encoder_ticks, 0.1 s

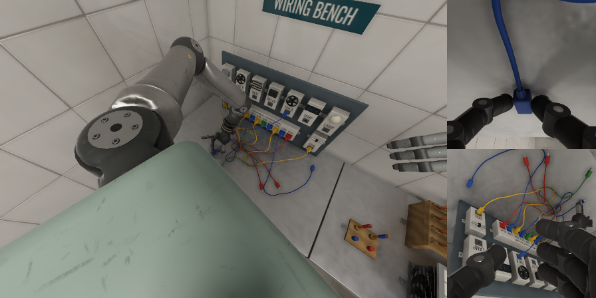R joints 131 41 -109 110 -57 36 23, 503 -74 1298, 5 44 -89, -87 46 18, 27, tips 0 -23 145, 23 21 146, 0 21 146, -23 21 146. L joints 89 49 -136 88 -69 16 -148, 347 426 869, -49 6 -87, -8 -100 -3, 15, tips 0 18 145, 23 -103 129, 0 -15 146, -23 -100 131. Torso joints 859. Base. Camera 100 54 1572, 35 42 -84, 77 -64 0
3540,2510,809,3298,1399,2463,2307,27,0,-23,145,23,21,146,0,21,146,-23,21,146,3059,2607,501,3047,1264,2228,358,15,0,18,145,23,-103,129,0,-15,146,-23,-100,131,859,0,0,2048

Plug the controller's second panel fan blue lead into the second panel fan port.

3541,2510,809,3298,1398,2463,2307,27,0,-23,144,23,22,146,0,22,146,-23,22,146,3062,2607,501,3049,1262,2225,361,0,0,17,145,23,-102,129,0,-14,146,-23,-103,129,859,0,0,2048
